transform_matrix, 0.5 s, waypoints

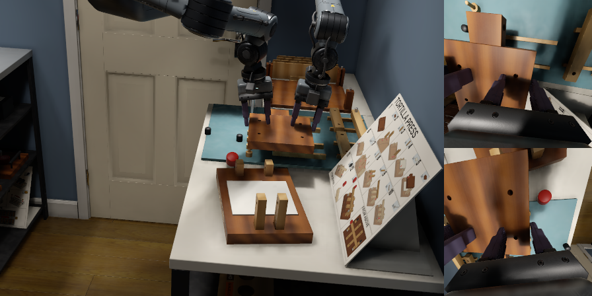R 346 87 128, 11 9 -99, -78 -61 -15, 51. L 460 159 128, -13 -7 -99, 87 47 -15, 51. Base. Camera 1100 -1168 759, -51 73 -45, 80 59 5
right matrix: 0.614 -0.781 0.115 0.346 -0.789 -0.607 0.093 0.087 -0.003 -0.148 -0.989 0.128; gripper: 0.051
left matrix: -0.473 0.871 -0.132 0.460 0.881 0.469 -0.068 0.159 0.003 -0.149 -0.989 0.128; gripper: 0.051
base: 0.000 0.000 0.000

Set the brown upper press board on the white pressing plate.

right matrix: 0.619 -0.771 0.150 0.356 -0.785 -0.609 0.115 0.092 0.003 -0.189 -0.982 0.132; gripper: 0.046
left matrix: -0.452 0.876 -0.168 0.450 0.892 0.444 -0.086 0.153 -0.001 -0.188 -0.982 0.127; gripper: 0.046
base: 0.033 -0.102 0.000
